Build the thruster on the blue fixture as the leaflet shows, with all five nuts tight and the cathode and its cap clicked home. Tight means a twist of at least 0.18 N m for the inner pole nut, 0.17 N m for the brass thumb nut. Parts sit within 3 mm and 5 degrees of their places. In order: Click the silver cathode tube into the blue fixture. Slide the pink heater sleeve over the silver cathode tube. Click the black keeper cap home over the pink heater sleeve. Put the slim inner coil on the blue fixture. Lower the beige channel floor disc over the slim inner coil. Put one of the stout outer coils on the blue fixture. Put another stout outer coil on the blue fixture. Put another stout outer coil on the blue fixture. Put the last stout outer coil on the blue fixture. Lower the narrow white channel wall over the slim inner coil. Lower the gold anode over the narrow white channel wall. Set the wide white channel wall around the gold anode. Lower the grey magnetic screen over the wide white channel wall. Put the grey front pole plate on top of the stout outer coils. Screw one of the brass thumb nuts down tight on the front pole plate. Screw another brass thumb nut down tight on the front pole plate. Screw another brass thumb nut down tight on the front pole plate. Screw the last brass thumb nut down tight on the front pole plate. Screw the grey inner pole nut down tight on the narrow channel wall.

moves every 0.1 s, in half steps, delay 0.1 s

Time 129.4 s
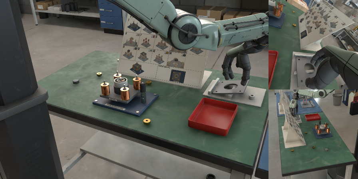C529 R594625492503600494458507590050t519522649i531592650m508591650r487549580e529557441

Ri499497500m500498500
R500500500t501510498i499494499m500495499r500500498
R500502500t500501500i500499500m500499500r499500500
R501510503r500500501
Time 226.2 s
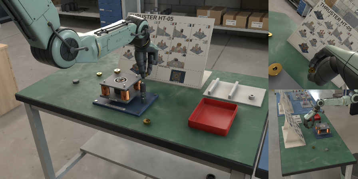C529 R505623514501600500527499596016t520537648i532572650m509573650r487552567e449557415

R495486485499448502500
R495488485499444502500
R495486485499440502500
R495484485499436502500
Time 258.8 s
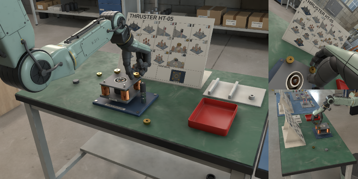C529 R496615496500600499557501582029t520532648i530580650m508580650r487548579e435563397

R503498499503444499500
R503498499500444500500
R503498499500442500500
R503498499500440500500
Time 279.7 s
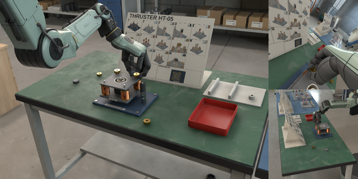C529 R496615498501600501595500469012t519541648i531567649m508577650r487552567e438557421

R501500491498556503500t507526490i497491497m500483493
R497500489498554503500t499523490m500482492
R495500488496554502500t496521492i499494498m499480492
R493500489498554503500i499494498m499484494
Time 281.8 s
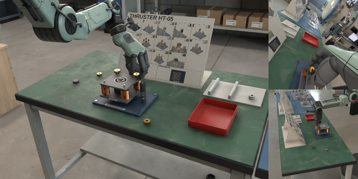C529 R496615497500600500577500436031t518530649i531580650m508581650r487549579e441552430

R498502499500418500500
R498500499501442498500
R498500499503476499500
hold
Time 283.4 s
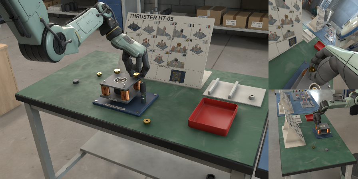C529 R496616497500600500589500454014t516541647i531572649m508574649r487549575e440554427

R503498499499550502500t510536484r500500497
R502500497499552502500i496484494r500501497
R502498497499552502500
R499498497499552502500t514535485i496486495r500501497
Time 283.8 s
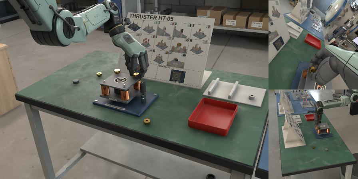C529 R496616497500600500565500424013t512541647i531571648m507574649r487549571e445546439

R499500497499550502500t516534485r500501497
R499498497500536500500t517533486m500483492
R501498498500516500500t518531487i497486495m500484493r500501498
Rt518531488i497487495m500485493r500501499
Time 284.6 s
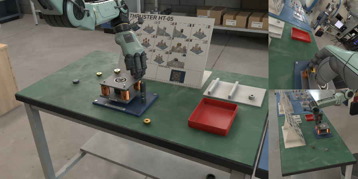C529 R496615497501600500539500408013t512541647i531572649m508574649r487551567e449540445

R503500499502498501500i500501500m500501500
Rt501500500
R500500500500476500500t502500500i500502500m501501500
R500500500500446500500t502499500i500502500m500502500
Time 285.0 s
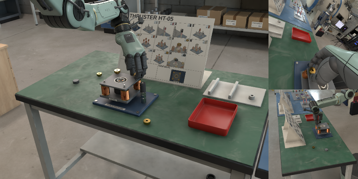C529 R497615497500600501542500409017t509538647i532573649m508575649r487551567e448542443

R498500499500428500500t503494500i500506500m500506500r500499502
R498500499500420500500t507493500m500507500r500498506
R498500499501418498500t508494501i499505501m500505501r500497508
R499500497501418498500t506498501m500501501r500498508
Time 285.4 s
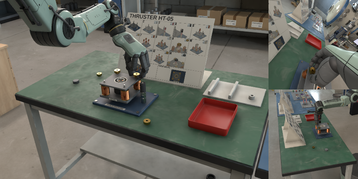C529 R497615497499600500583501445029t515532647i532579649m508582649r487550571e440554427

R499500497501418498500m500498500r500499506
R499500497501418498500r500500504
R499500497501422498500
R499500497501426498500
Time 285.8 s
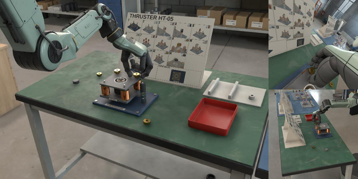C529 R496615496499600499600501503030t519531648i531580650m508581650r487548579e435561409

R499500497503432499500r500500501
R501500498503436499500
R500500500503456499500
R500500500503482499500
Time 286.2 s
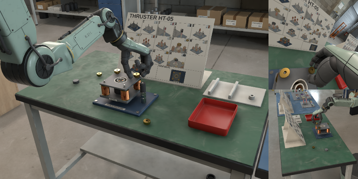C529 R496615496500600499586500550030t519531648i531580650m508580650r487548580e434563400

hold
hold
Ri500499500
Rt500503500i500496500m500496500
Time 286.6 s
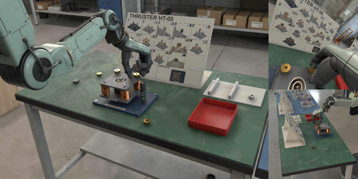C529 R496615496500600500584500554030t519531648i531580650m508580650r487548580e434563400

R500500500500502500500t500507500i500495500m500493500
R500500500500506500500t500510500i500495500m500496500
R500500500500522500500t500504500i500495500m500495500
R499500502500538500500t500499500i500499500m500499500
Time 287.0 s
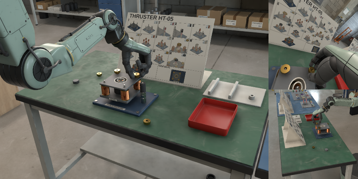C529 R496615496500600500588500547019t519537649i531576650m508575650r487548580e434563401

R501502503500546500500t502513495i499492497m500493497r500501498
R501502503500550500500t504529489i498486494m499487494r500500496
R499500502500550500500t506539483i497481493m499483492
R502500501497550501500m499483492r500500496
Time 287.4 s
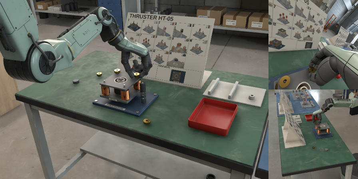C529 R496616496500600501599500512014t516539647i531572649m508573649r487548576e435561408

R502498501497550501500t510537484m499482492r500500497
R503498499500550500500r500500497
R503500499500552500500t513536484r500501497
R503498499499552502500t515534486i497486494m499483492r500501497
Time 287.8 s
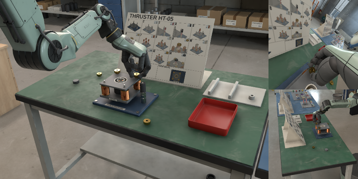C529 R496616497500600501596500473012t511540647i531570649m507573649r487549573e437557419

R503498499497550501500t517532488i497487495m500484493r500501497
R502498501497550501500t517529489i496488495m500487494r500501497
R502498501499552502500t519527490i496489496m500488495r500501497
R504498505502552501500t519525491m500490495r500501498
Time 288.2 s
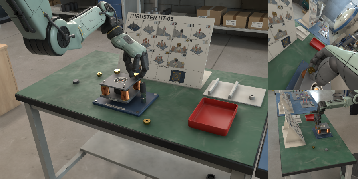C529 R496616496501600500579500439010t510541646i531572649m507569648r487550569e441552430

R504498505499552502500t520523492i497488496m500493497r500502499
R507498508499552502500t520521493m500496498
R508498509502550501500t521520493m500498499
R510498510502546501500t520518494m500499500
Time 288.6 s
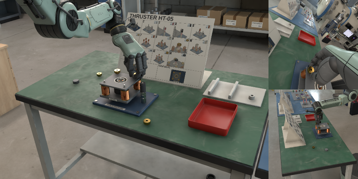C529 R496616496501600499550499414008t511542646i530573650m508567647r487552568e447544441

R509498508502530501500
hold
hold
R510498506502500501500t514514496i498490496m500498499
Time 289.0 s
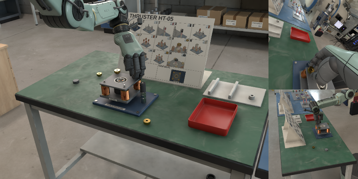C529 R495616496500600499539499408009t511542646i530573650m508567648r487552568e449540445

R512498507502498501500t505505499i499496499m500499500
Rt500499500i500501500m500501500
R509498508502498501500
R508498507502496501500t502499500i500501500m500501500
R506496506503494499500i500501500m500501500
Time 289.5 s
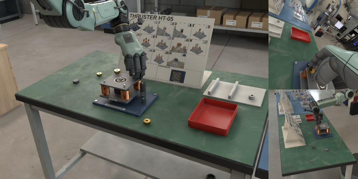C529 R496615496500600499540499408013t508540646i531574650m508569648r487552568e449540445

R501474510503492499500t503498500i500503500m500503500
R493456519502486501500t506494501i500507500m500508500r500498503
R467470546500462500500t508489502i500510500m501513500r500497507
R440496569500436500500t507487502i500511500m501514501r500497508
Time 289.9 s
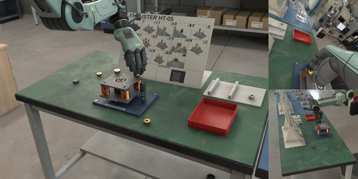C529 R495609499500600500549500413022t512536647i530579650m508576648r487551569e446542444

R430512577500420500500t505489501i500509500m500511501r500498507
R435520573500414500500i500504500r500499505
R441522567502412501500
R445520563502412501500r500500502
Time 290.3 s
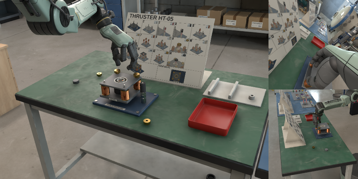C529 R481612516500600499590499456046t519524648i531589650m508589649r487548578e435546441

R446520561503412499500
R445522560503410499500
R444522562502410501500t501500500
R445520563503414502500
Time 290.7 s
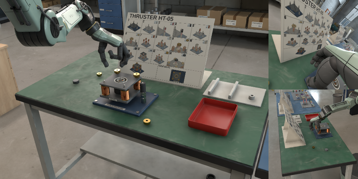C529 R469617529500600498598500521047t519523648i531589650m508589649r487548579e431551434

R445522563503418502500
R445526563503422502500
R446532561504432500500
R452536555504444500500
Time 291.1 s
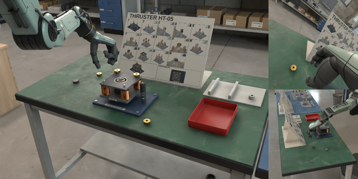C529 R457623543500600498569501573047t520523648i531589650m508589649r487548579e431550436

R468540535503464502500
R488536516503482502500
R498522503
hold
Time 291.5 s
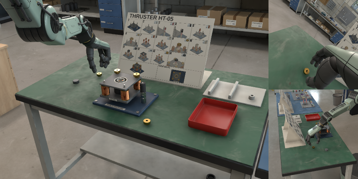C529 R452631550501600499550501586047t520523648i531589650m508589649r487548579e431547440

hold
hold
R498514503t500501500i500498500m501499500
R496526507t500505500i500495500m501496500
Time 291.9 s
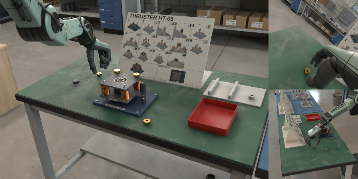C529 R452631550500600500550500586047t520523648i531589650m508589649r487548579e431547441

R494526506t500508500i500492500m500492500
R494522506t500510500i500490500m500490500
R496518502t500510500i500489500m500489500
R500512500t500509500i500489500m500489500
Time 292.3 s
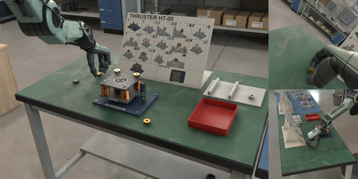C529 R450637551500600500550500586029t520532648i531579650m508580650r487548579e431544445

R500508500t500509500i500495500m500495500
Rt500498500i500499500m500495500
Rt500501499i500498499m500500499
Rt501505498i499496498m500497498r500501498
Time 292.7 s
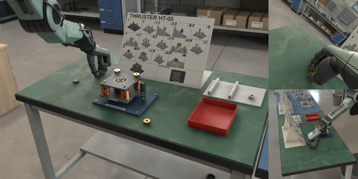C529 R451638551500600500550500587019t520536649i531574650m508573650r487548579e431543446

Rt501509497i499495498m500497498r500500496
Ri499496499
Rt501509498r500500497
R501498498i499495499r500500497
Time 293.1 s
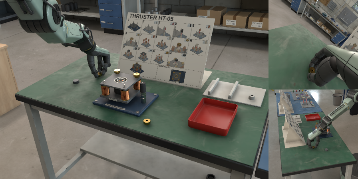C529 R450638551500600500550500587017t520536648i531572650m508573649r487548576e431543446

R505484496500494500500m499496499r500500497
R508466491500486500500r500500497
R514458480500478500500r500501497
R519462474500470500500
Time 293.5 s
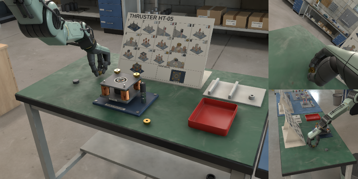C529 R452633550500600500544500590017t520537648i530572650m508573649r487549572e433548438

R520468473500464500500r500501497
R520472473499462502500
R521474471499462502500
R523474472500460500500t500508498r500502498
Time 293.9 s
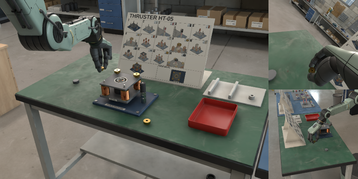C529 R456626543500600500518500598017t520536648i530572650m508573649r487550569e436553430

R523476472500458500500
R523474472499454502500
R522476469499450502500
R525474468499448502500
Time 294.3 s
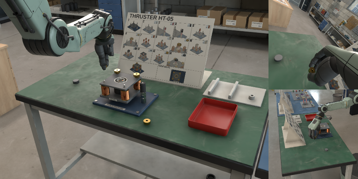C529 R461621537501600501485500599017t519537648i530572650m508573649r487552567e442553427

R527474465499444502500
R530472464499438502500
R532472461497434501500
R534470457497430501500
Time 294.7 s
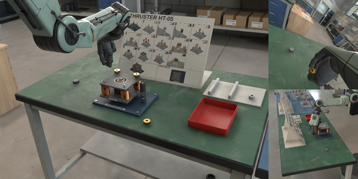C529 R466615529500600501443499582017t519537648i530572650m508573649r487552567e450549431

R534470453497428501500
R538472450497426501500
R541474445497424501500
R543476442497426501500
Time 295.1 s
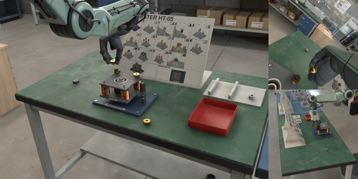C529 R474609518500600502408500540017t519537648i530572650m508573649r487552567e460541438

R546482441496434500500
R541488445496444500500
R524492466497468501500
hold
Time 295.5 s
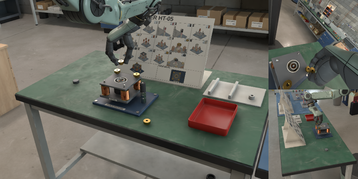C529 R483606506499600502400500496017t519537648i530572650m508573649r487552567e465536442

R501500498497498498500
R500500500
hold
B499500500
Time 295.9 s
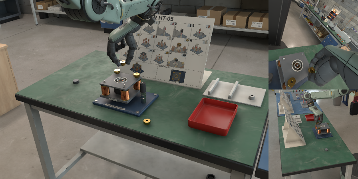C529 R483605506500600500400500493017t519537648i530572650m508573649r487552567e466535442

B491500500
B478500500
R496496495500500500500 B466500499
B458500499
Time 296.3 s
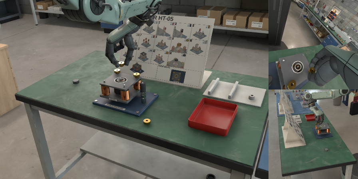C529 R479606502500600500400500493017t519537648i530572650m508573649r487552567e460535437

B456500499
B462500499
R504504505 B475500499
B489500499
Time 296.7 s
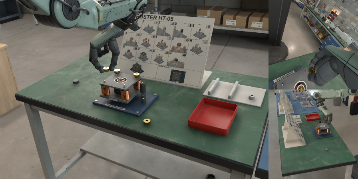C529 R466605488500600500400500494017t519537648i530572650m508573649r487552567e448535425

hold
hold
hold
hold
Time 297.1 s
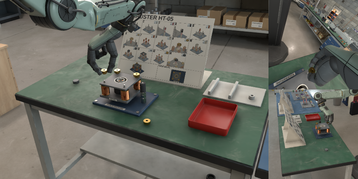C529 R466606488500600500400500494017t519537648i530572650m508573649r487552567e448535425

R495520497500490500500
R496540500500482500500
R499530502500486500500
R501510503
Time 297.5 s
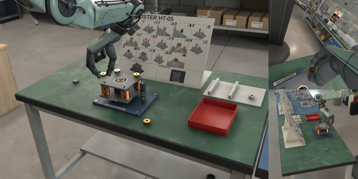C529 R465611487499600500401499486017t519537648i530572650m508573649r487552567e449531428

R500498500501500498500
R499496497
hold
hold
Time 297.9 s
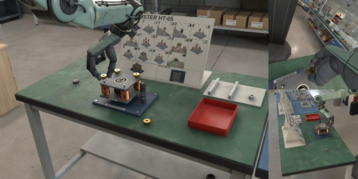C529 R465611487500600500401500485017t519537648i530572650m508573649r487552567e449532428

hold
R503500499
R503500499
hold
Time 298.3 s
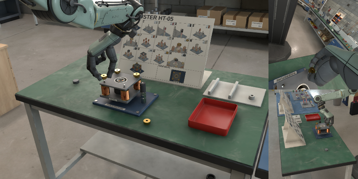C529 R465611488500600500401500485017t519537648i530572650m508573649r487552567e449531428

hold
hold
R497502501
R496506500
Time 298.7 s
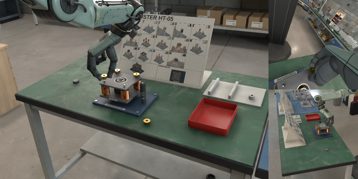C529 R465611488500600500401500485017t519537648i530572650m508573649r487552567e449531428

R496508500
R500510500
R502510501
R500510500500504500500
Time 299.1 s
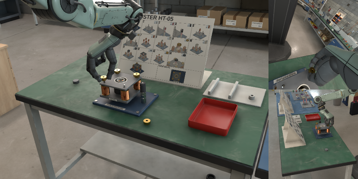C529 R465614488500600500401500485017t519537648i530572650m508573649r487552567e450530429

R500506500500526500500
R500502500500550500500
R498502499500562500500
R498502499502568501500
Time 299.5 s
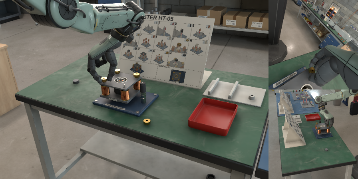C529 R465614488500600500401500510017t519536648i530572650m508573649r487552567e447539420

R500502500502574501500
R498502499500578500500
R498502499500582500500
R501502498503582499500
